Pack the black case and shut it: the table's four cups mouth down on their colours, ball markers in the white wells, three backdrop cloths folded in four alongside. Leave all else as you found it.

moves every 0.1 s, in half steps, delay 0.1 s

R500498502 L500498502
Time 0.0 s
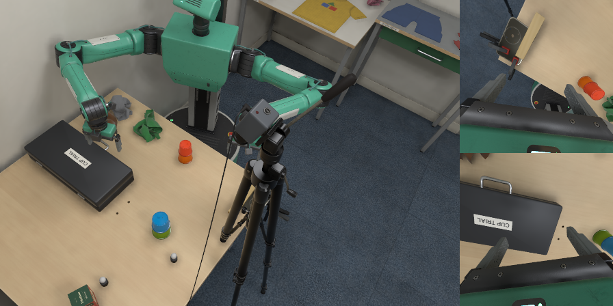C554 R404793456500600499598500478110e360751538 L542787452500600500402500522110e616747508

L500498508500496500500
L502496517500488500500
L505494528500480500500
L507492539500472500500
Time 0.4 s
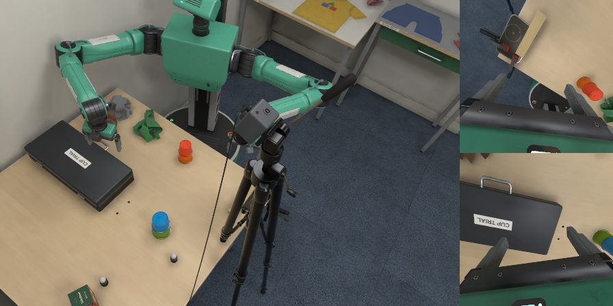C554 R404793456500600500598500478110e360751538 L543787455500600500401500514110e617747509

L506492543500468500500
L505494545500466500500
L507494545500466500500
L507494545500468500500
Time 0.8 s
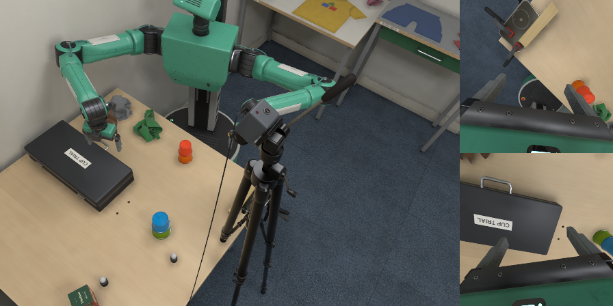C554 R404793456500600500598500478110e360751538 L544786464500600499401500490110e622748514

L507492545500468500500
L507494545502468500500e514492520
L507492545502468500500e516494520
L505492545500466500500
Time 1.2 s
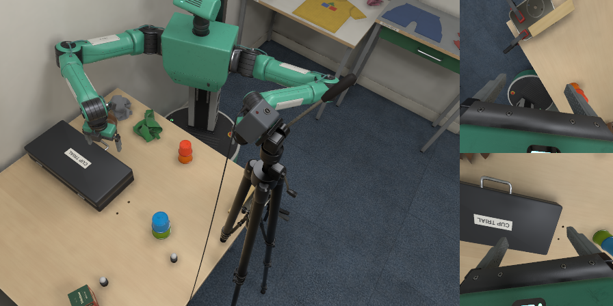C554 R404793456500600500598500478110e360751538 L546785473500600500406500467110e626747518

L506494543500466500500
L508494543500468500500
L507494545502468500500
L507492545502468500500
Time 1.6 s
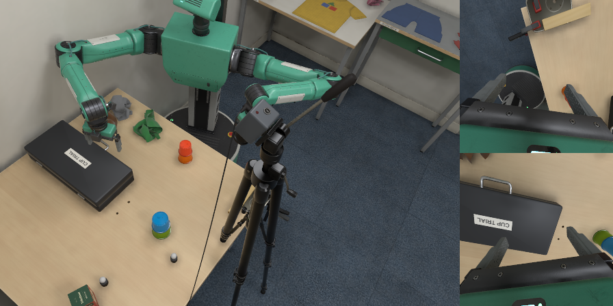C554 R404793456500600500598500478110e360751538 L548784481500600500416500445110e629748523

L505494545500468500500
L506494543500468500500
L507494539500470500500
L504494532500476500500
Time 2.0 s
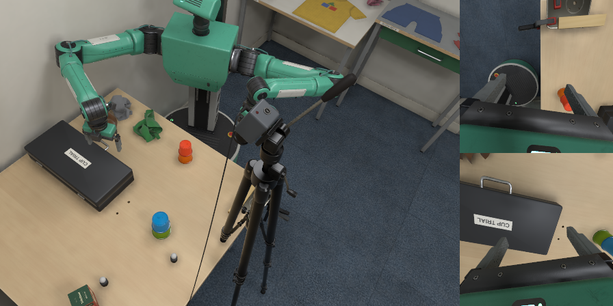C554 R404793456500600500598500478110e360751538 L549783490500600499431499427110e632749527

L503496521502486500500e502494509
hold
hold
hold
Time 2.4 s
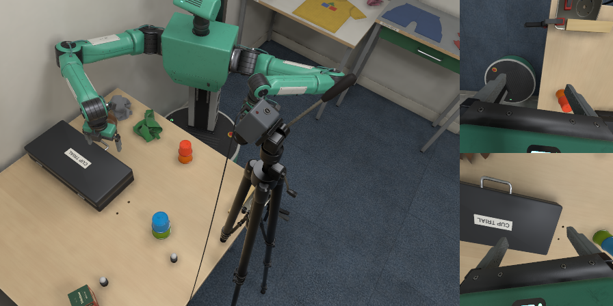C554 R404793456500600500598500478110e360751538 L550783492500600500436500423110e633749528

hold
hold
L499498504
L499496506
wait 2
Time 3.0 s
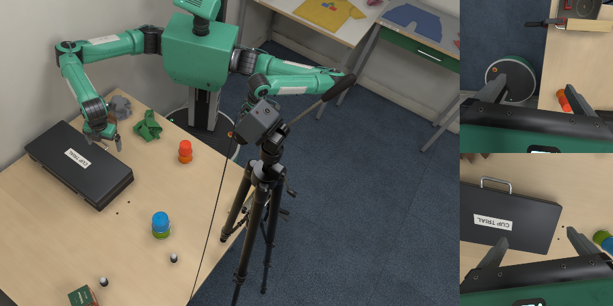C554 R404793456500600500598500478110e360751538 L549783493500600500436500423110e633749528

hold
B501502500
B504509500
B509519500
B514528500
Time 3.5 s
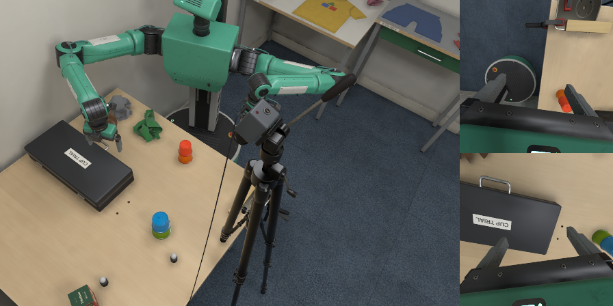C554 R407793454501600499598499478110e363751535 L552782491500600500436500423110e636749526

L507502498500500500500 B518536500
B522545500
B525551500
B528556501
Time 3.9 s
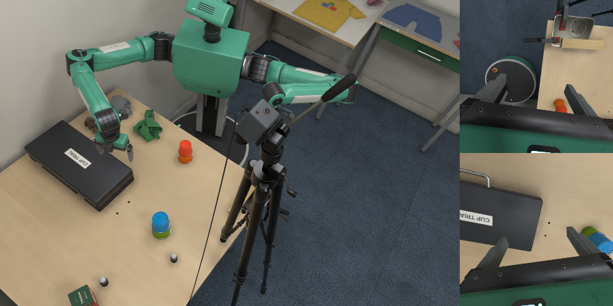C554 R422793442501600499598499478110e378751523 L568782478500600500436500423110e651748513

B529560501
L500498502 B530563500
B531564500
B531563501
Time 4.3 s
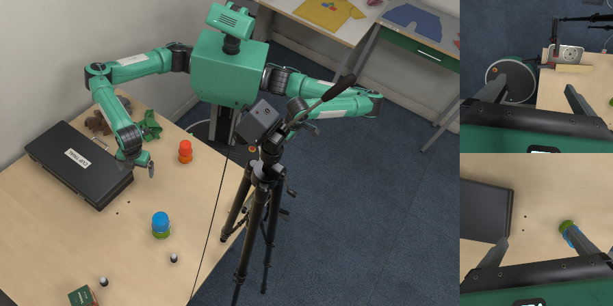C554 R445793424500600500598500478110e401751505 L590783460500600500436500423110e674748496

B530562501
B528557500
B526553500
B524548500
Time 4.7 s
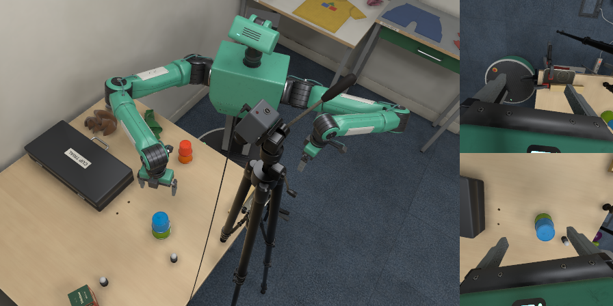C554 R467793407500600500598500478110e422751488 L612783443500600500436500423110e695748479

B520540500
B516532500
B511523500
B506514500
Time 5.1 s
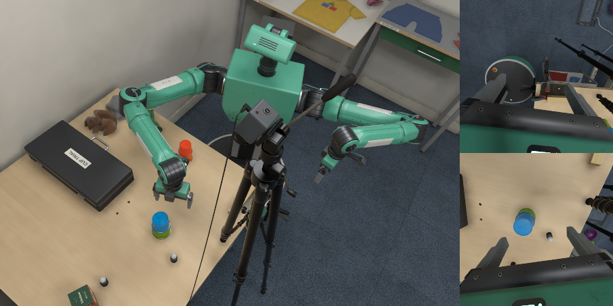C554 R479793397500600500598500478110e434751478 L624783433500600500436500423110e707748469

hold
hold
hold
hold
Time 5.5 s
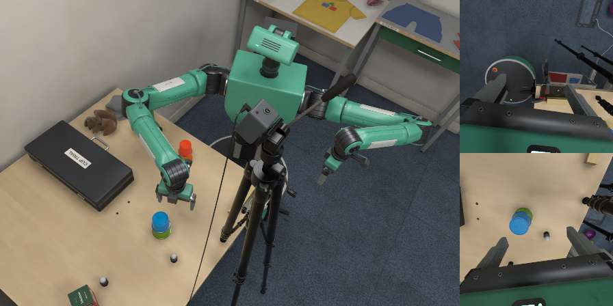C554 R480793396500600499598500478110e435751478 L625782433500600500436500423110e708748469

hold
hold
hold
R488502516496508499500
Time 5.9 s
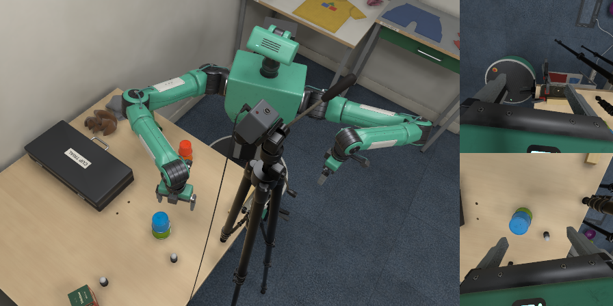C554 R480793396500600500598500478110e435751477 L625783433500600500436500423110e709748469

R478506530494516499493
R464508547491524496500
R455510555489528495496
R450512560489532495500
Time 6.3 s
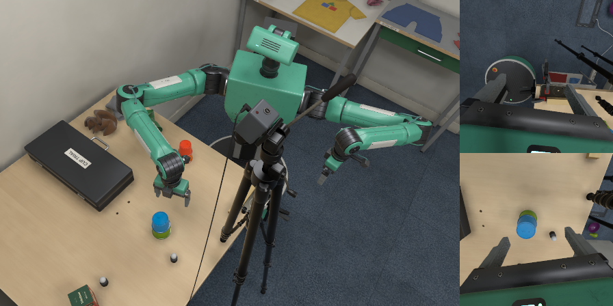C554 R474795404502600493593496464099e426753488 L625783433500600500436500423110e709748469

R452514560489532495496
R454514559488532497500
R454512559488532497496
R452512558489532495500
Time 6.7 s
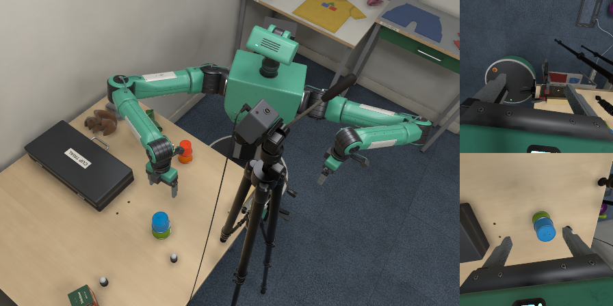C554 R464798416502599484582489443091e415757504 L625783433500600500436500423110e709748469

R452512560489532495496
R452512560489534495500e469514583
R452512558489532495495
R452512558488532497500
